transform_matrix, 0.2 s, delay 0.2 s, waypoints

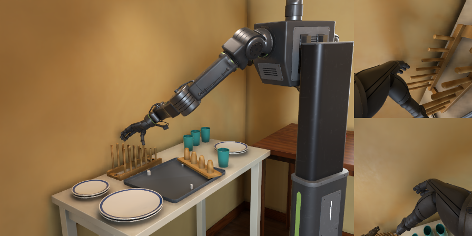R 580 -85 1252, -3 96 -29, 100 4 0, 81, tips 13 -10 103, 18 89 104, 3 90 105, -11 90 102, -24 88 86. L 510 511 934, -24 60 -76, -93 -37 0, 81, tips 12 26 94, 18 -103 96, 4 -106 95, -11 -104 93, -23 -97 78. Base. Camera -861 1039 1386, 85 -48 -23, -49 -87 -3
right matrix: -0.015 0.999 -0.033 0.580 0.292 0.036 0.956 -0.085 0.956 0.004 -0.292 1.252; gripper: 0.081; thumb: 0.013 -0.010 0.103; index: 0.018 0.089 0.104; middle: 0.003 0.090 0.105; ring: -0.011 0.090 0.102; little: -0.024 0.088 0.086
left matrix: 0.278 -0.931 -0.238 0.510 -0.711 -0.366 0.601 0.511 -0.646 0.002 -0.763 0.934; gripper: 0.081; thumb: 0.012 0.026 0.094; index: 0.018 -0.103 0.096; middle: 0.004 -0.106 0.095; ring: -0.011 -0.104 0.093; little: -0.023 -0.097 0.078
base: 0.000 0.000 0.000

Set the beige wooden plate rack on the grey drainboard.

right matrix: -0.016 0.999 -0.033 0.580 0.292 0.036 0.956 -0.086 0.956 0.006 -0.292 1.252
left matrix: 0.277 -0.931 -0.238 0.511 -0.711 -0.365 0.601 0.510 -0.646 0.002 -0.763 0.888; thumb: 0.012 0.023 0.097; index: 0.018 -0.100 0.098; middle: 0.004 -0.101 0.099; ring: -0.011 -0.100 0.096; little: -0.023 -0.097 0.079
